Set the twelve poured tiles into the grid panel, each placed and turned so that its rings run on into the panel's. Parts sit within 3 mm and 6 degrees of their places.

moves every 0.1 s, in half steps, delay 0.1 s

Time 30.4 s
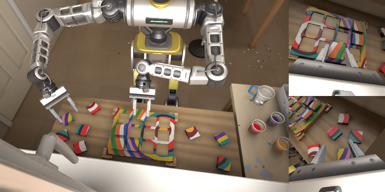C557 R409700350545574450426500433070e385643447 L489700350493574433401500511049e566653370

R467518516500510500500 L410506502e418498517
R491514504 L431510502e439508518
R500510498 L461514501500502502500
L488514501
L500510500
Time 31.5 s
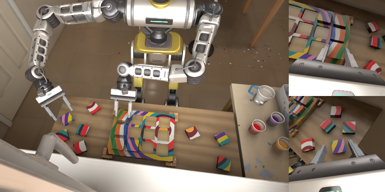C557 R402703353542574448422500437070e385642451 L471703351491574433401500513049e546653374

R506528492502498500500 L504514499
R506532492 L504518499
R503530495 L502514500
R502522498 L500510500
R500514500 L500508500
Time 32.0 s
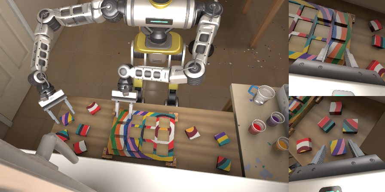C557 R403710352543575449423500436070e385645448 L472707350491574433401500513049e547655374

hold
hold
R500500500
R500502500500500500460 L500502500500498498511
R500502500500500500460
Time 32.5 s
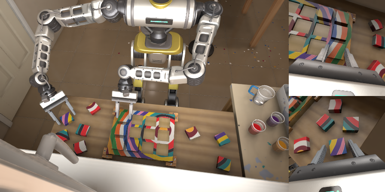C557 R404711352543575449423500436065e385645447 L472708350491574433401500513049e547655374

R500500500500500500460 L500502500500500500500
R500502500500500500490
R500502500500500500490
R500502500500500500490
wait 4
R514486499500502500500 L504478499500498500500
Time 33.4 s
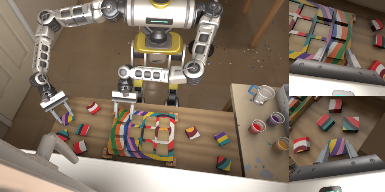C557 R404712352542575449423500436049e385645447 L472708350492574433401500513060e546655374

R533472499500506500500 L514458497500494500500
R559464497500516500500 L549458489500488500500
R581468494500524500500 L586470480500482500510e561474478
R591474494500524498500 L603482474500480500500e573474479
R593478495500524498500 L603490476500480500500e576482485
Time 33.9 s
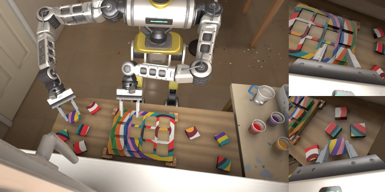C557 R415705351536575444416499445049e385643449 L482700348497574433400500504064e554650371

R596484497500526498500 L603494476500480500500e584494491
R595486495500526498500 L607496475500482498500e585496497
R595488495500526500500 L607498475500482498500e586490501
R595490495500528500500 L605500476500482500500
R595492493500528500500e528546418 L605500476500482500500
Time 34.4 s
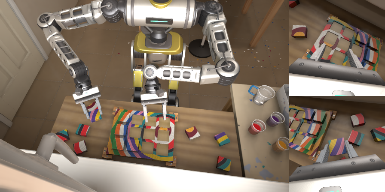C557 R442701350522575437406500466049e386648441 L511698342509574433401500486070e577647369

R593492493500528500500 L607502475500484498500
R593494495500528500500 L608506477500484498500
R596498497500528498500 L606510478500482500500
R596500497500528500500 L590514481500484500500
R592502497500530500500e601546405 L570518484500486500500
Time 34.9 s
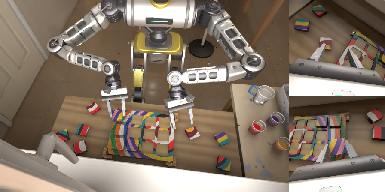C557 R468699349506574433400500492049e400663416 L541699335520574435404500470070e601646375

R580508498500526500500e593528421 L539518491
R564514500500520500500e574506440 L512516497
R535516500e541492466 L500510500
R510514500e511488487
R500512500502500500500e499488494 L500502500
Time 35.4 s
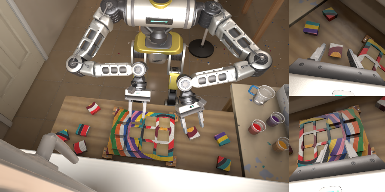C557 R487702348491574433401500512049e421668397 L550703333524574437406500465070e607647379

R498508500e499490496
Re500494498
hold
hold
hold
R498508500 L501512496
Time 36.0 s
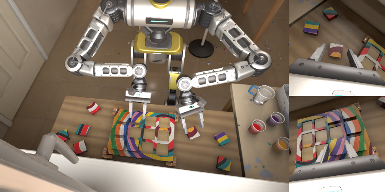C557 R487703348492575434401500512049e421666396 L551704333524574437406500465070e607648379

R498516498500502500500 L502526489
R498518498 L502532491500498498500
R500516500 L501530496
R500512500 L500520498
R500508500 L500512498
